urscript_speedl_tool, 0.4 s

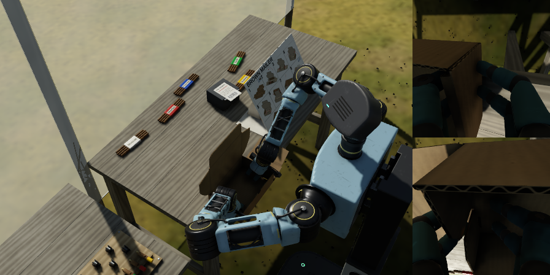R 124 1471 1110, -17 94 29, -62 13 -77, 27, tips 18 -25 130, 19 19 128, -19 22 131, -19 -24 131. L 17 1465 898, 10 96 25, -58 26 -77, 4, tips 19 0 128, 19 -20 129, -19 -20 129, -19 0 128. Base. Camera 1495, -4 75 67, 100 6 0

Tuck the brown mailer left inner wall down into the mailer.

speedl(in_tool([-0.015, -0.011, -0.061, -0.01, 0.02, 0.00]), a=5) # right
rq_move(192) # right
set_thumb([0.000, 0.022, -0.002]) # right
set_index([0.000, -0.050, -0.004]) # right
set_middle([0.000, -0.024, -0.006]) # right
set_ring([0.000, 0.023, -0.006]) # right
speedl(in_tool([-0.001, 0.000, 0.001, 0.00, 0.00, 0.00]), a=5) # left
rq_move(255) # left
set_thumb([0.000, 0.000, 0.000]) # left
set_index([0.000, 0.000, 0.000]) # left
set_middle([0.000, 0.000, 0.000]) # left
set_ring([0.000, 0.000, 0.003]) # left
set_base([0.000, 0.000, 0.000])
